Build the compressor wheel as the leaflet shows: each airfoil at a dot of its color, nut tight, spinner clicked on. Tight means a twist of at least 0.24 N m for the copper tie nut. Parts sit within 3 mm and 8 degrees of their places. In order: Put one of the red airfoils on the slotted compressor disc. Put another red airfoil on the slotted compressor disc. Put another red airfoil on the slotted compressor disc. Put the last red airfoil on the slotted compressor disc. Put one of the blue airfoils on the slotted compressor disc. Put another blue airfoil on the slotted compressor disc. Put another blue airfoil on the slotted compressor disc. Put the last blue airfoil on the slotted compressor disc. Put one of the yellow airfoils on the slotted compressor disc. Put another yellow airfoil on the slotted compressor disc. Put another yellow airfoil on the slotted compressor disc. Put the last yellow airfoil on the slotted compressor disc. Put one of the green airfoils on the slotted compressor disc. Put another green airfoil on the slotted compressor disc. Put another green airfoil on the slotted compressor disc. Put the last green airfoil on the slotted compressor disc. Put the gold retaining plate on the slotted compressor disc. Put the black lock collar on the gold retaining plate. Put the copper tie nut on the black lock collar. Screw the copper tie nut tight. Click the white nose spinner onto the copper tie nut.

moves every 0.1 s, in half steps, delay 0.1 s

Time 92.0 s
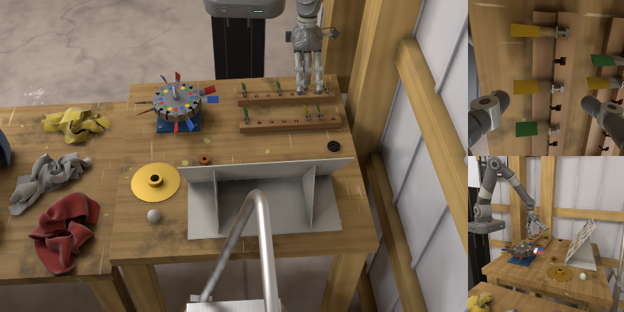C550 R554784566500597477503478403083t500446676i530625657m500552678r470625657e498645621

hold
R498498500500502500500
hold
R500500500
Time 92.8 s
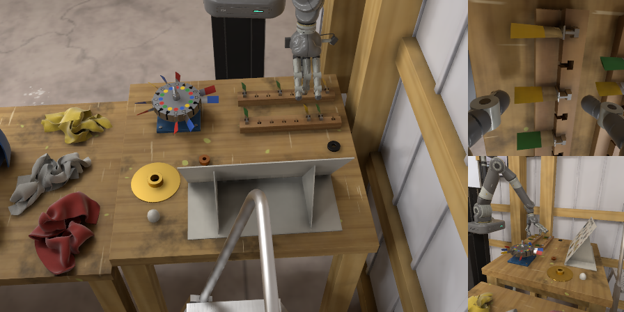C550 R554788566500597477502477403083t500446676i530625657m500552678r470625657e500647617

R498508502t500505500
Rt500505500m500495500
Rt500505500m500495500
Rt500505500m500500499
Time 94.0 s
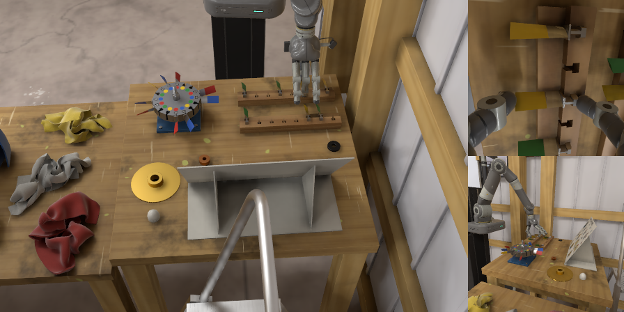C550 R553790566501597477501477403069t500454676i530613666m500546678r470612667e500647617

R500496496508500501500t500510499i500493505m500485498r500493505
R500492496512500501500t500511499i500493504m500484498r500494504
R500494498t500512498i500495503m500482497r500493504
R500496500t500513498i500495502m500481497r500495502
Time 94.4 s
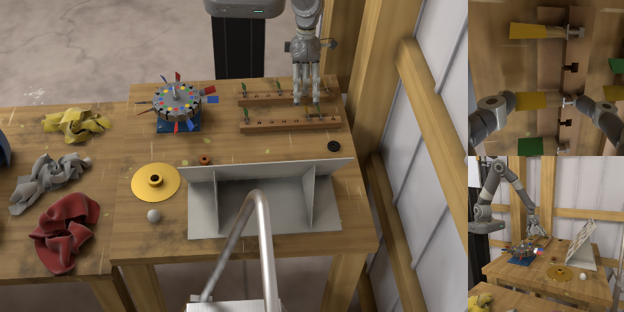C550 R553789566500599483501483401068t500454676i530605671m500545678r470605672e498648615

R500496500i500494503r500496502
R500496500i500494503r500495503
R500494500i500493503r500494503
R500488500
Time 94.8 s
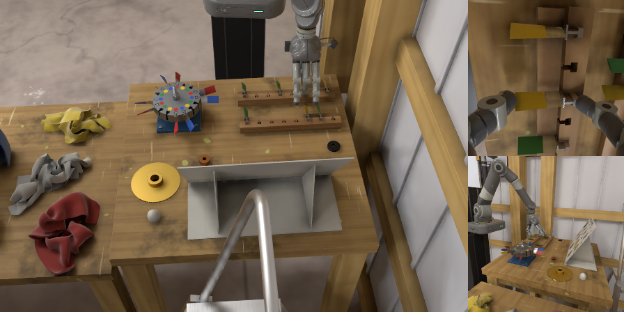C550 R554788566500598483501483402068t500454676i530599674m500545678r470599675e497648616

R500480500
R498468500
R492450495500506500500
R477436488500520500500
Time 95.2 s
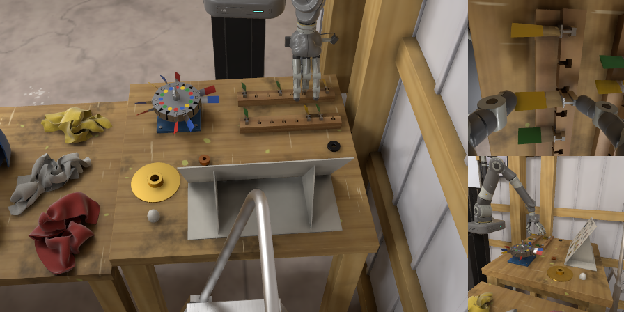C550 R552779565500598482497482402068t500454676i530595675m500545678r470595676e496645621

R448432474500542500500e484478549
R423438461502562500500
R406452450502576500500
R396466445500586500500
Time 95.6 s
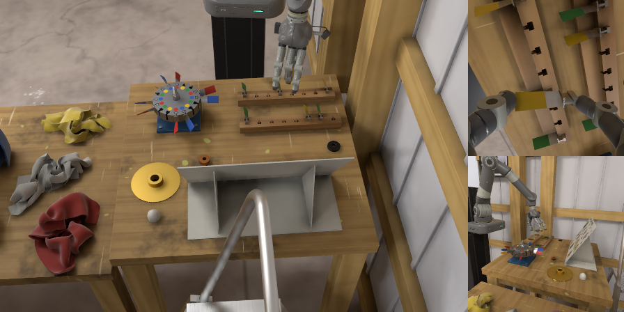C550 R537767558493599484458483411068t500454676i530595675m500545678r470595676e493640631

R390482443500590502500
R386494442502590502500
R387502440500590502500
R387502440500590502500e472524453
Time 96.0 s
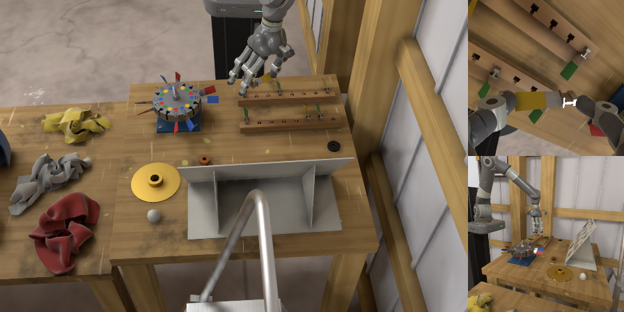C550 R512765545485599493410483459067t500454676i530595675m500545678r470595676e490643626

R388500443500590502500e468528449
R386502442500590502500e470532449
R388504442500590502500e470536447
R392506445500584502500
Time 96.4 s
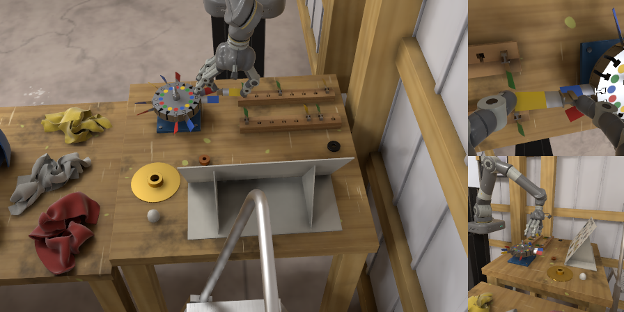C550 R488765533484599506405483527067t500454676i530595675m500545678r470595676e483650615

R400508449500578502500
R421512459498562502500
R454520476498536502500
R481524490500516502500
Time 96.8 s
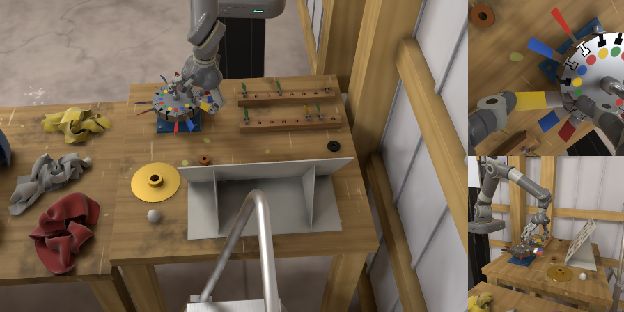C550 R470768524488599512428483567067t500454676i530595675m500545678r470595676e477658605

R494516498
hold
hold
hold
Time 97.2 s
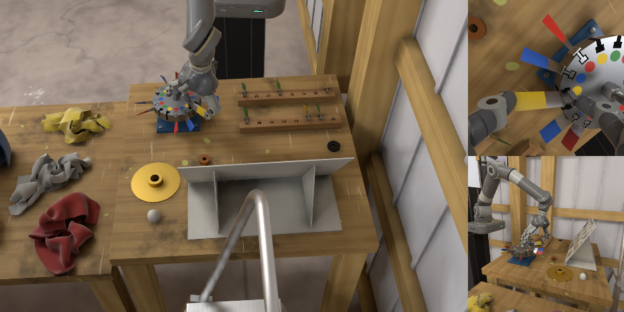C550 R469770524488598513429482569067t500454676i530595675m500545678r470595676e477659604

R502508500498498500500
R502516502
R500520502500498500500
R500518500
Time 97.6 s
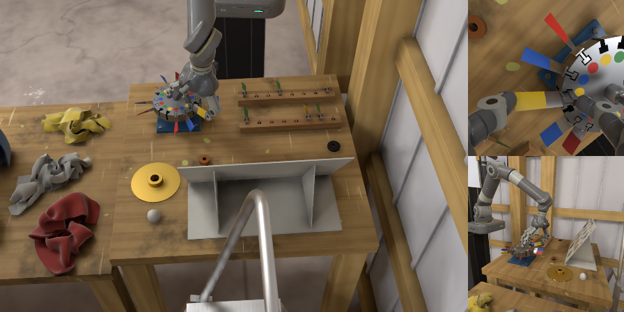C550 R470773524488598512429483568067t500454676i530595675m500545678r470595676e477659603

R500512500
hold
hold
hold
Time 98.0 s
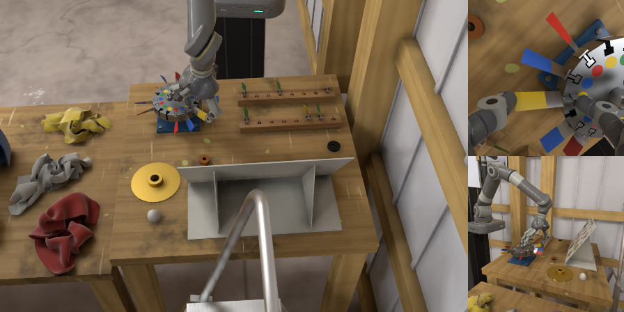C550 R470775524488598512428483568067t500454676i530595675m500545678r470595676e477660603

Rt500506499m500490499
Rt500499500m500499500
Rt500498500m500501500
Rt500497500m500503500
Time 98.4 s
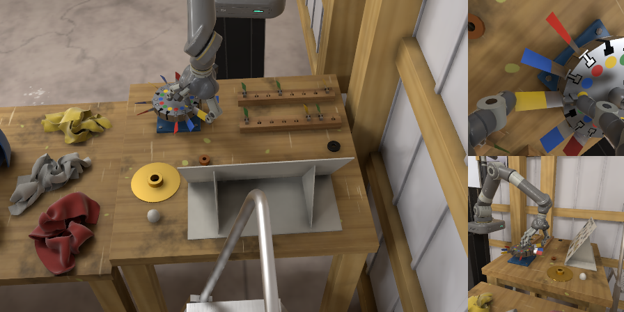C550 R470775524488598512428483568070t500452676i530595675m500547678r470595676e477660603

Rt500497500m500504500
Rt500496500i500504498m500503500r500504498
Ri500516491r500516491
Ri500520489r500517491
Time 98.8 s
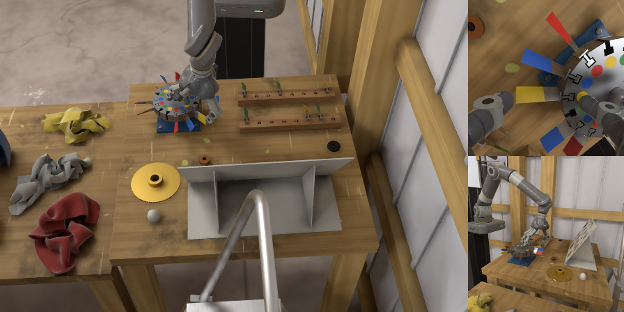C550 R470775524488598512428483568076t500450676i530604671m500550678r470604672e477660603

Ri500517490r500516490
Rt500499500i500512491r500515489
Rt500499500i500510492r500511491
Rr500509493
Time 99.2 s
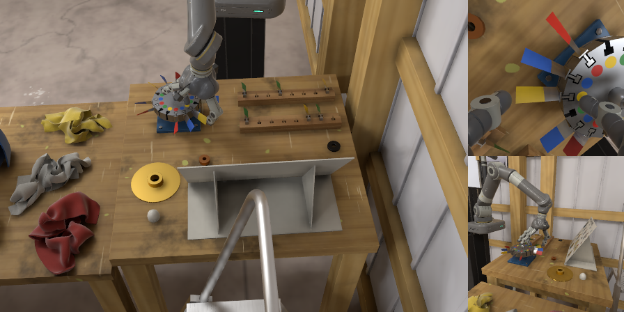C550 R470775524488598512428483568078t500448676i530619661m500550678r470620661e477660603

Ri500505496
R504488500500498500500t500498500m500503500r500502498
R510468499500496500500
R532462501500480500500i500501499
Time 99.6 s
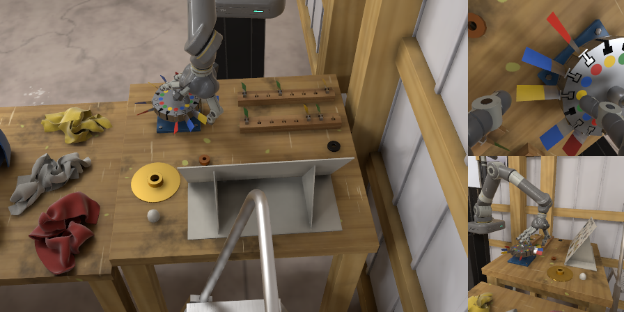C550 R471771524487598512427483567081t500447676i530624657m500551678r470624658e478658604

R562472507500452500500e516480519
R589482513502430502500e522476524
R605486517502418504500e530476525
R615492520500412502500
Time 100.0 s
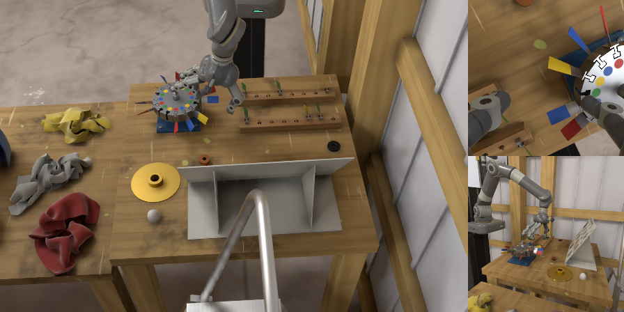C550 R489767526482598505405481524082t500446676i530624657m500552678r470624657e483653609

R615496520500410502500
R613498519500410502500
R613500519500410500500
R613500519498410500500e513490513
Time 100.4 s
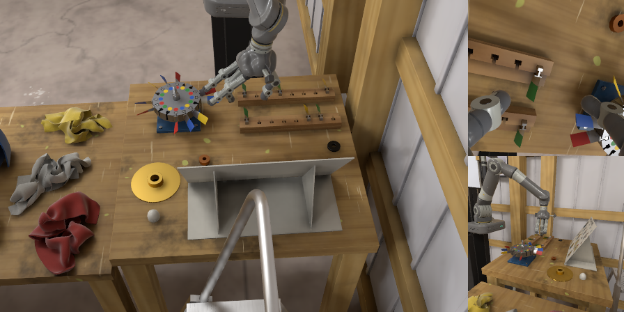C550 R514766530482598491412480456082t500446676i530625657m500552678r470624657e490649614

R613502519498410500500e507494507
R611514519498410500500e508502495
R609532517498414500500e508512481
R599548516498420500500e505522466
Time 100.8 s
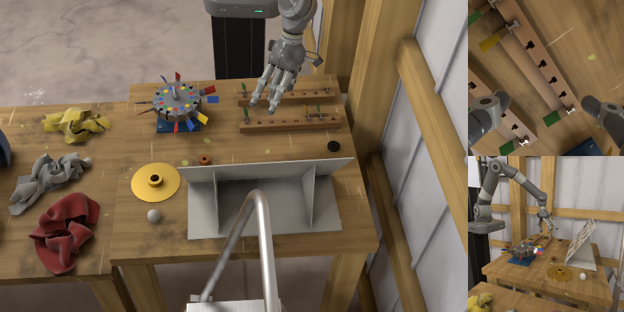C550 R539769534491597480461478411082t500446676i530625657m500552678r470624657e492650612

R587560513498428498500
R567562510500446498500
R538556507500470498500
R516538503498488498500
